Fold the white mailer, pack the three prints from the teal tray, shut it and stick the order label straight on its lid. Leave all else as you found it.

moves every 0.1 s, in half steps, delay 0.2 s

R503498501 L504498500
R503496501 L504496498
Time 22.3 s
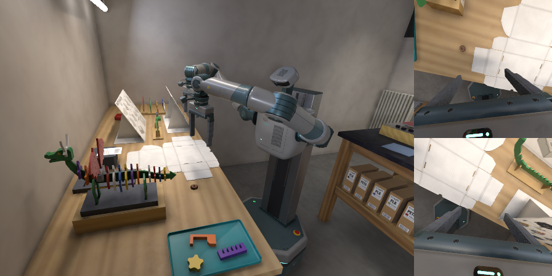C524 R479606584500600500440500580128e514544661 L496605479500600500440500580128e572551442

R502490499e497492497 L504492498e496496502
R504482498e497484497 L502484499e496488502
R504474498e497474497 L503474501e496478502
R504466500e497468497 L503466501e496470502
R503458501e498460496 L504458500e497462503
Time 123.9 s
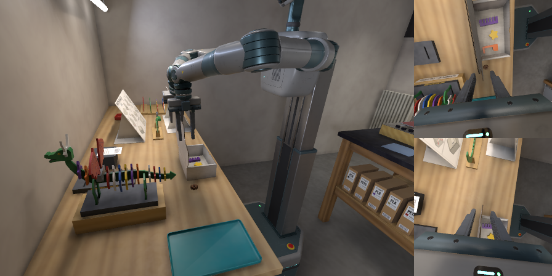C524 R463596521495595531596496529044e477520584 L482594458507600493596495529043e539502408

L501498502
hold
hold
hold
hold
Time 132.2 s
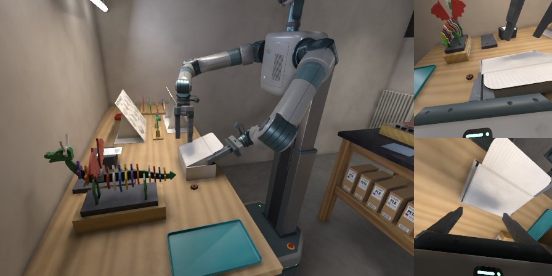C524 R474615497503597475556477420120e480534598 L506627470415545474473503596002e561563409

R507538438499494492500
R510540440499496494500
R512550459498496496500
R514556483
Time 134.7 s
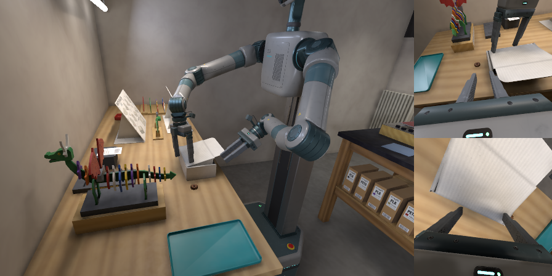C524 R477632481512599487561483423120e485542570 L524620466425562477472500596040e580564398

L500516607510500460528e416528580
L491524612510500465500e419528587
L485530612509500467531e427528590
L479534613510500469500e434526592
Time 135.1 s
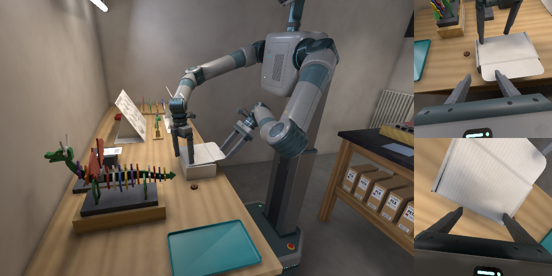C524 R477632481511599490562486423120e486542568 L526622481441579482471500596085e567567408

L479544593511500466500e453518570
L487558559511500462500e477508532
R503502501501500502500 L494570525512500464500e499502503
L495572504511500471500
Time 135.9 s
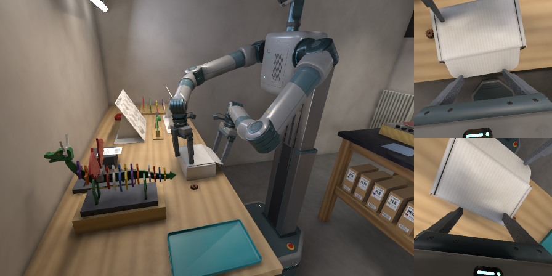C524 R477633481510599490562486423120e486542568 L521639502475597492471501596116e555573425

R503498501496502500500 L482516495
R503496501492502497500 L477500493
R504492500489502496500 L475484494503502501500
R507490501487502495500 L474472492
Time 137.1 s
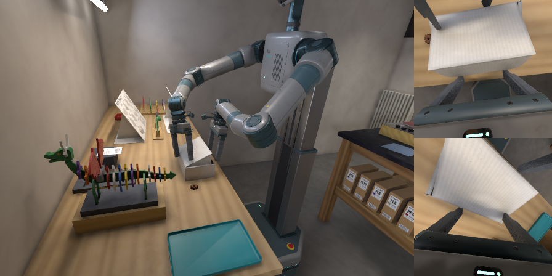C524 R477630481515595471560468426121e485546582 L513632499487599496470500595116e550565422

R506500499502500499500 L469482490498502505500
R507506501510498502500 L466492489497502508500
R507512501518498505500 L471500489495502513472
R508518503525498506500 L479502492494502516500
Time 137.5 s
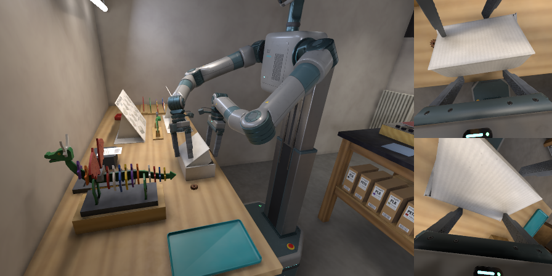C524 R477629481516593467558464427120e485546584 L510627498488599497470500595116e548562421

R509522505527498507500 L491502495495502518464
R507522506526498508500 L500500500495502518500
R506516504523498507500 L513498501
R504514505521500508500 L527492505496502506500
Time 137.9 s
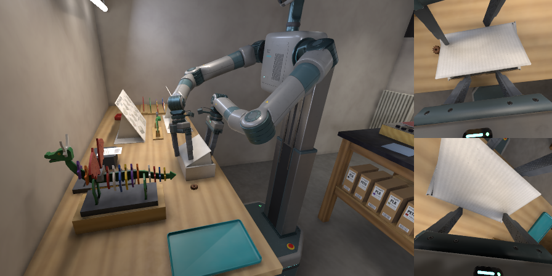C524 R477630481514596476560473425120e485544578 L506628497481598495470500596061e548563422

R502516505521500508500 L542474510500502496530e495494498
R502516505521500508500 L553448515503500483500e484480499
R502514504519500507500 L553440515506500480500
L535454510504500485500
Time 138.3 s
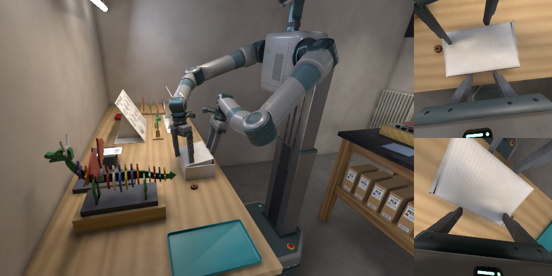C524 R477632481511599487562483423121e485543570 L510627498477597493471500596074e549564422

hold
hold
hold
hold
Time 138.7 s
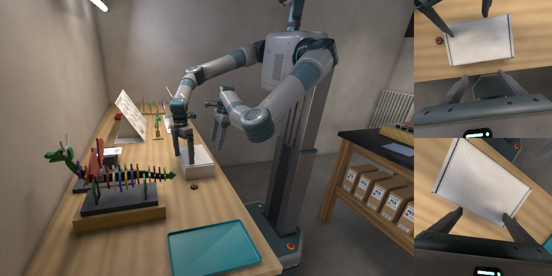C524 R477632481509599494562489422120e486542566 L517619500486599496471500596090e547561421

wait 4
L500500500
hold
hold
R492464501498502501500 L509488456501500493477
R483422506493502499489 L515476412503500488460
R475382518490504498500e466434546 L522466374504500485462
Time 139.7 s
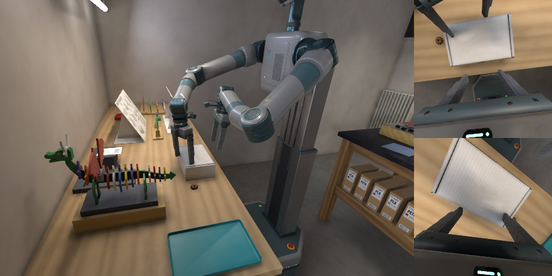C524 R477633481510599493562489422120e486542566 L516619500486599496471500596090e547561421

R477378532491506495460 L523464367506500484478
R478408530488514488460 L513464369504500485500
R480446518482520480482 L496468379503500488500
R485478507485516481500e494488529 L490478415
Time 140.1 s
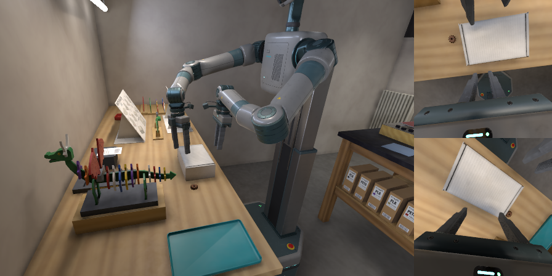C524 R474618483510599489560485422080e482533573 L519615483494600498471500596030e556554407

Re492466506 L490490454500500496500
Re490440487
Re491434480
R503496501e494432476
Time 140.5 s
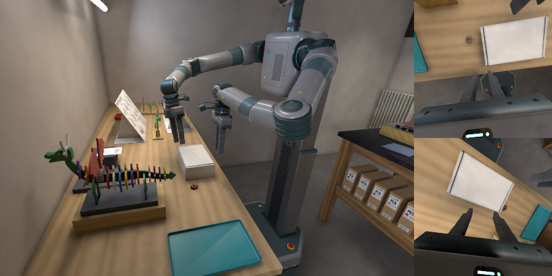C524 R471611485519596480551473419062e480529580 L518611466499600500471500596030e566547396

Re497434473
Re499434470
Re502440471
Re505438467
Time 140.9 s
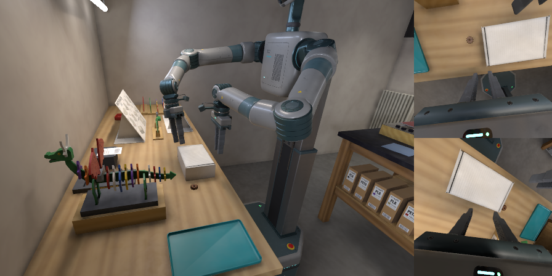C524 R471611485519596479551472419062e478518577 L518611466500600500471500596030e565547396

Re508442465
Re510442458
R499498503495506498479 L490496487e499488494
R488494499487516491500 L463492453
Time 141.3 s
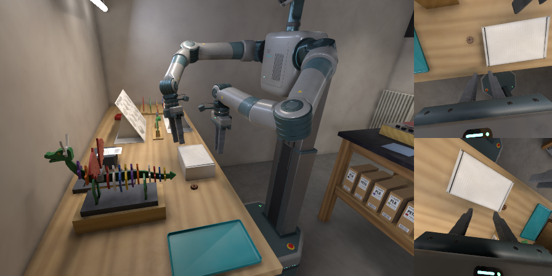C524 R471611485519596479551473419062e478509574 L518611466500600500471500596030e565547396

R482494495478524481500 L436486417
R477496493473528475500 L418486401
R473496495471532474500 L425488411
R473494495470532476500 L452490443
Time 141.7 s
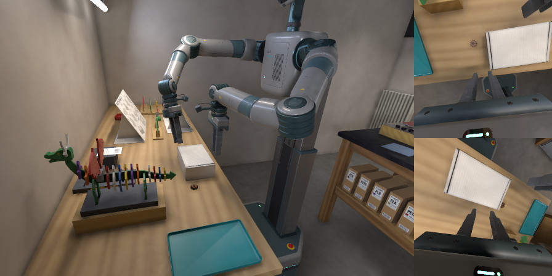C524 R470611484521594473544466417041e478504573 L513611459500600500471500596030e566544394

R473494495469534479500
R473494495469534481500
R472496495469536481500
R470496496470536483500
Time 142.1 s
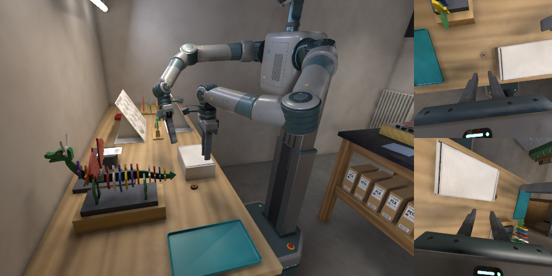C524 R465611483528584453523447418041e477515584 L503609448500600500471500596030e568540392

R468498497471538485500
R465498500472538486500
R463498501471540489500
R460498503472540491500
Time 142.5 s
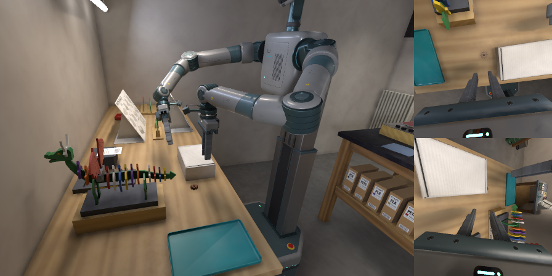C524 R459610481524572434500432426041e478524595 L504609447500600500471500596030e568540392

R459500506473542495500
R455502507477544497500
R450504512478544501500
R445504514481546506500
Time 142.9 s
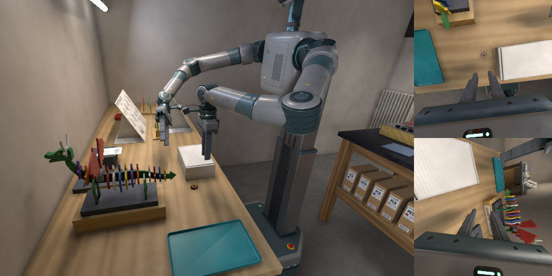C524 R453610481511559420480422440041e480534605 L504609448500600500471500596030e568540392

R443506519483546510500
R440508523487546515500
R440510527492546517500
R437512531495546518500e498500490
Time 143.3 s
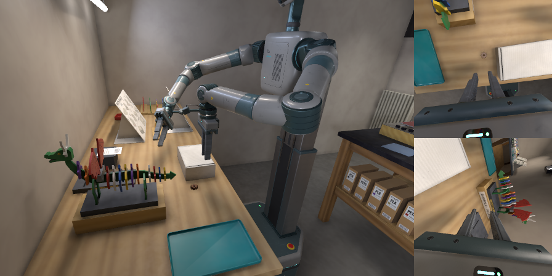C524 R443612483488549414468416457041e483539611 L504609448500600500471500596030e568540392

R438512533498548514500e495496480
R439514534500548511500
R440514538503550507500 L501498502
R442516542504550505500
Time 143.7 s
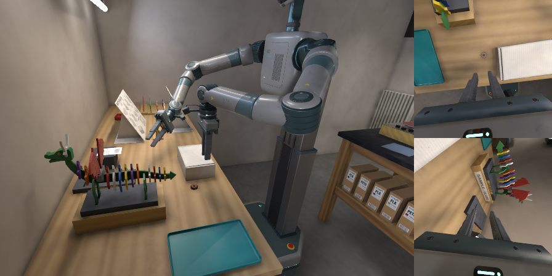C524 R433614488461543419466411469041e483539612 L504609448500600500471500596030e568540392

R443516544507550501500
R447516542508550499500
R447516542510550498500
R448520541512548497500
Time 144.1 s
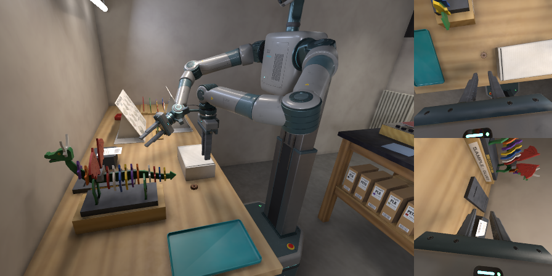C524 R422617494439543434461411478041e482538606 L503609448500600500471500596030e568540392

R438528533512542497500e498504424
R419544510509530496500e506520412
R417548496505518498500e513532417
R444534493e512530440
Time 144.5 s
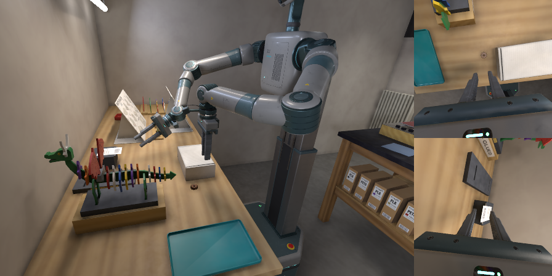C524 R413620501424547456454412485041e481537597 L503609448500600500471500596030e568540392

R477514497
R496500502
hold
hold
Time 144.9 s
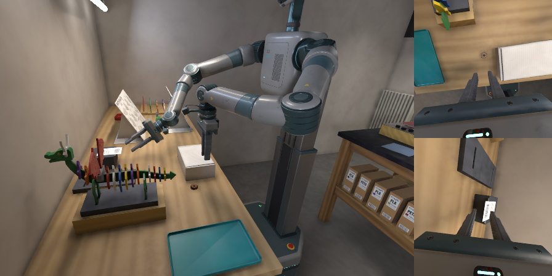C524 R402627500421549463452413486041e482541587 L503609447500600500471500596030e568540392

hold
hold
hold
R503498501
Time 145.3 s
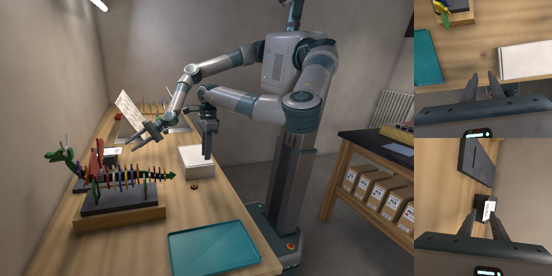C524 R402627500421549463452413486041e482541587 L504609448500600500471500596030e568540392

R503498501
hold
R501498502
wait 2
R484502499
R469506494
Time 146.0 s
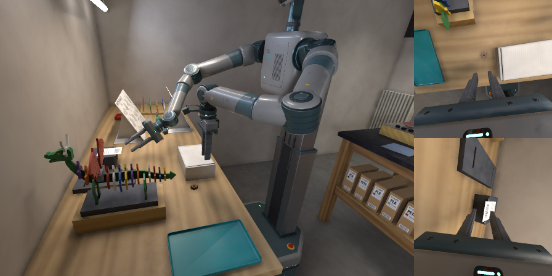C524 R402627500421549463452413486041e482541587 L503609448500600500471500596030e568540392

R454506490
R451504489500502500500
R449500488
R453498488
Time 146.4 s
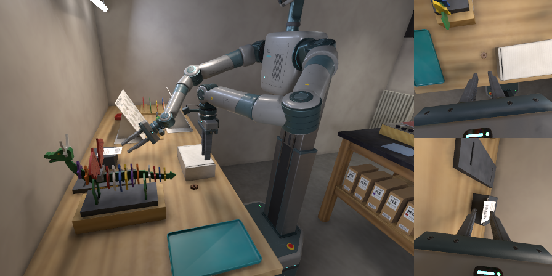C524 R396628498421549463452413486041e483543583 L503609448500600500471500596030e568540392

R466496493
hold
hold
hold
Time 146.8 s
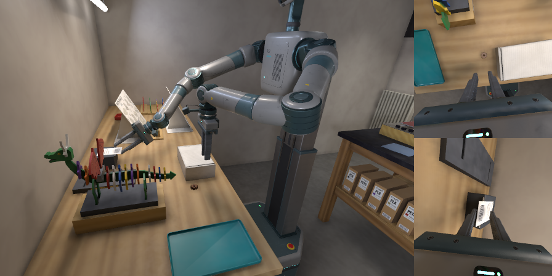C524 R388629496421549464452413486041e485545576 L503609447500600500471500596030e568540392

R503498503500500500460
hold
hold
hold
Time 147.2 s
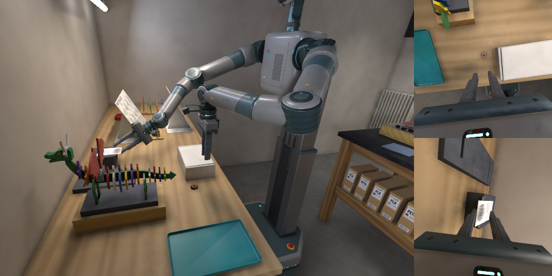C524 R388629496421549464452413486023e485545575 L503609448500600500471500596030e568540392

hold
hold
R505492502
R513456505e481462517
R523414507e467424539
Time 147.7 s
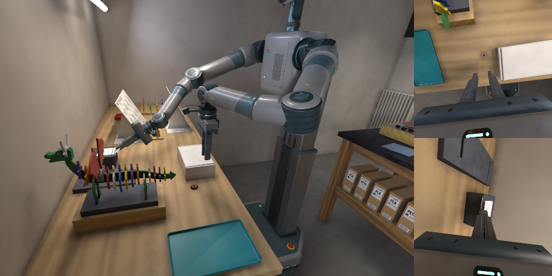C524 R388628496421549464452413486000e485545575 L503609448500600500471500596030e568540392

R543384511e459398560
R558382517e465400564
R584406521e475420566
R605434523e485442564
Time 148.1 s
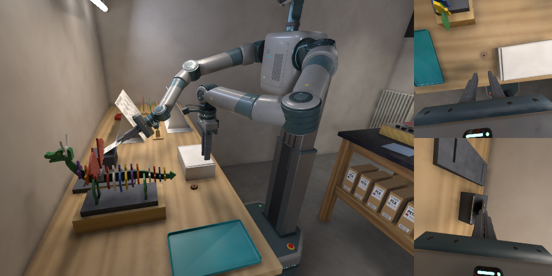C524 R392616497421549464452413486000e481536581 L503609447500600500471500596030e568540392

R621458524e492462561
R627470524e496478550
R632474524e498488540
R633476523500498500500e500492533
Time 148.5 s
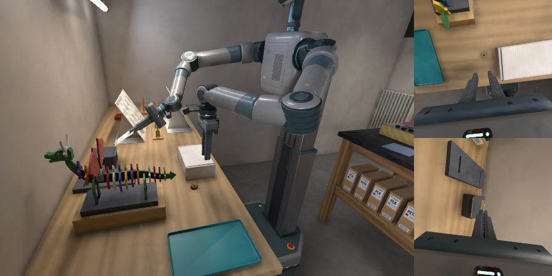C524 R409605500421550464452413486000e478524593 L503609448500600500471500596030e568540392

R634478525e501496526
R633478523e501500522
R633480523e502510510
R633480521e503514501
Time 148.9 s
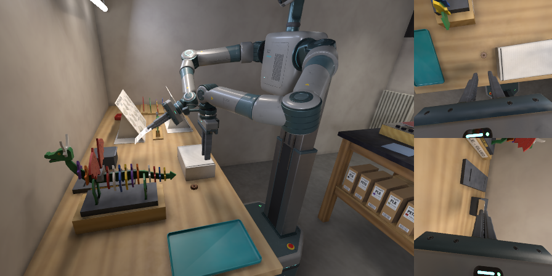C524 R431601504422550463452413486000e477522600 L503609448500600500471500596030e568540392

R634482514e503522488
R635486507e503526472
R635492493e504538452
R633498483e509546432
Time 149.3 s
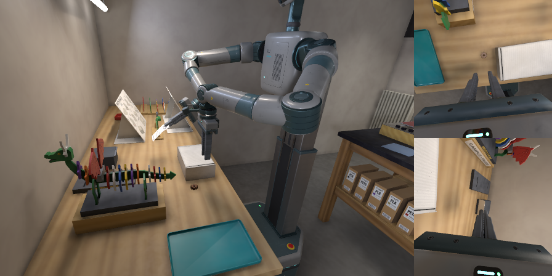C524 R453598507422550463452414486000e478523601 L503609448500600500471500596030e568540392

R630512472e514560419
R625526465e522572409
R614548461e531584409
R601560461498498501500e537584417
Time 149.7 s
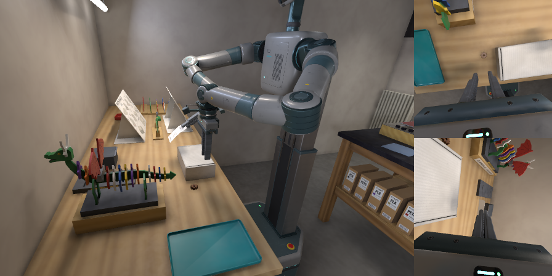C524 R478600503422550463452414486000e480534587 L503609448500600500471500596030e568540392

R569550473
hold
hold
R502500504500500500500
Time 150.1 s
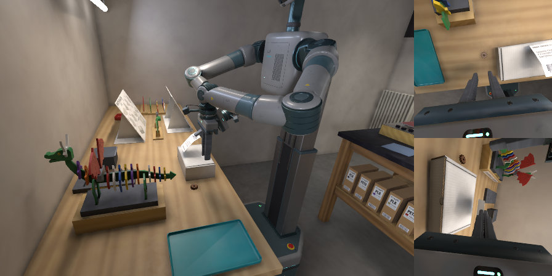C524 R491608497422549462452413486000e485544577 L504609447500600500471500596030e567540392

hold
hold
R503516501 L480504538
R504534505 L457510574
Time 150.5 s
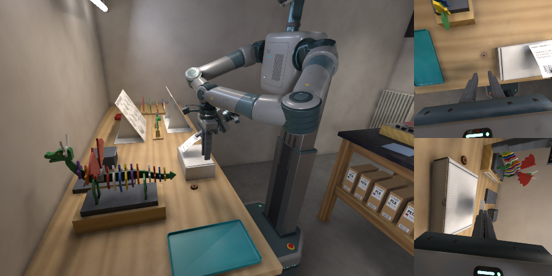C524 R491608498422549462452413486000e485545576 L503609448500600500471500596030e567540392

R512548508 L437516608
R519550513 L428518616e401522587
R527548512e524550504 L428518616500500500500
R531548510e529562515 L431518615
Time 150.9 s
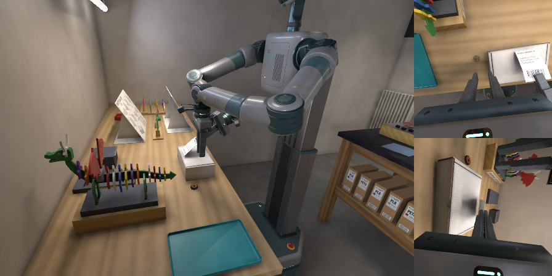C524 R492614498422549462452413486000e487549576 L496611459500600500471500596030e559543398

R530548508e533570529 L437522612
R524548509e534568535 L442530614
R514534507e526548528 L453546609
L465564602
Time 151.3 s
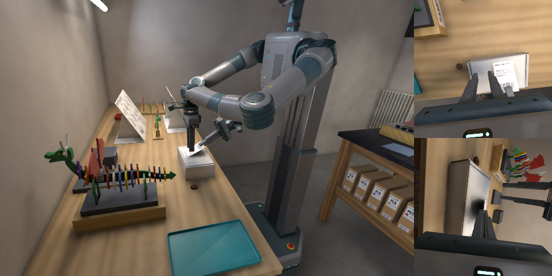C524 R496622499422549462452413486000e491558578 L484615478501600500471500596030e544546414

L482576572
L493576538
L500554511
R504498498500500500512
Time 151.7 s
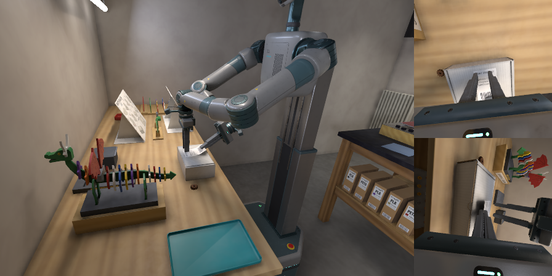C524 R497626500422549462452413486000e494565582 L478626493501600500471500596030e535552430

hold
hold
L503502501
R504498505
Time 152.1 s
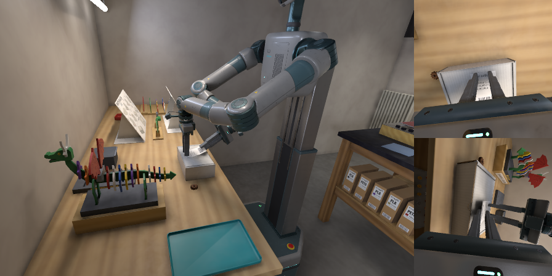C524 R498626500422549462452413486013e494565582 L478631494500600500471500596030e536555432

R525492517e514526522
R544484535e529550549 L503500501
R541476567502500490500e523542589 L503484501
R519472595505502482509e500504612 L507468501
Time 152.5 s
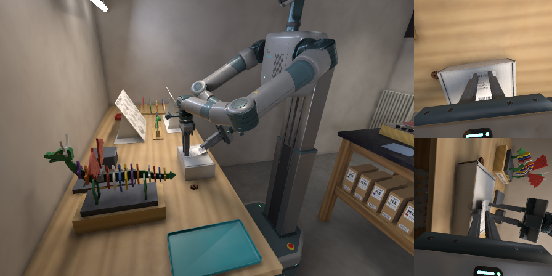C524 R500625501422549462452413486013e495565582 L478631494500600500471500596030e536555432

R491474605507500477500e478464622 L528466509
R476484601507500477517e471442619 L550482514
R465490593507500477500e470432617 L550512514
R464492589506500475509e476424616 L532530507
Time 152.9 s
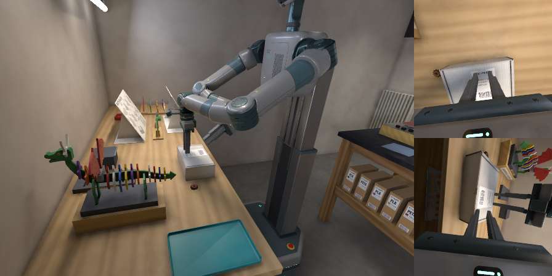C524 R502621516427558464444419483031e496569598 L480627495500600500471500596030e536554431

R463492587506500475500e480418617 L512530503
R466494584506500475500 L503514501
R474494560 L502486499
R488496532 L507466501
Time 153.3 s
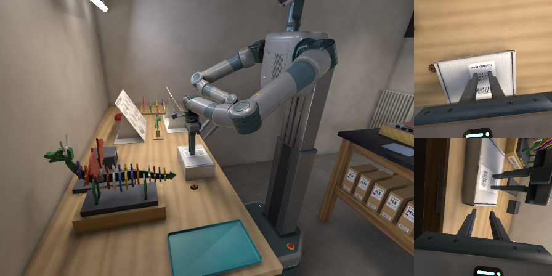C524 R496620531436569466433429480040e492557618 L485631496500600500471500596030e538557430

R498498510501500497500 L529464506
R502498499 L551480512
L551512512
L534532507
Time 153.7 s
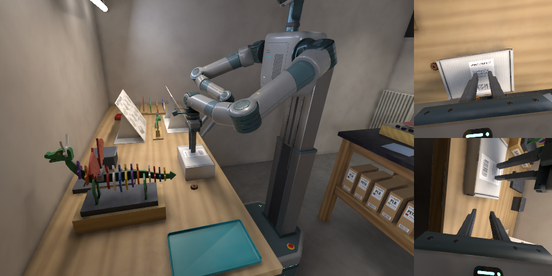C524 R493620537440573467429433479040e491550628 L487627497500600500471500596030e538556429

L514532502
L504516500
L500486500e493486499
L504464500
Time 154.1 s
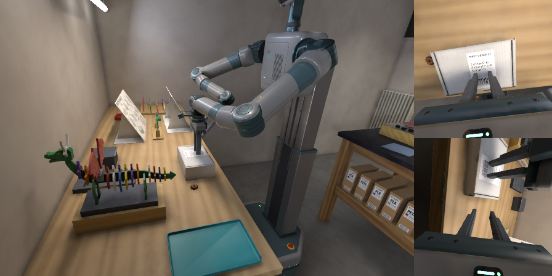C524 R493620536440573467429433479040e491550628 L493631498500600500471500596030e540559428

L527462507
L550480514
L550516514
L532540507
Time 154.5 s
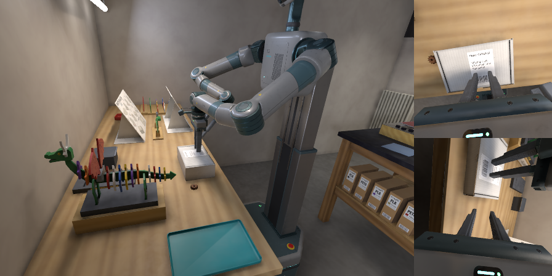C524 R493620536440573467429433479040e491549628 L494627499500600500471500596030e540557427

L512540503
hold
hold
hold
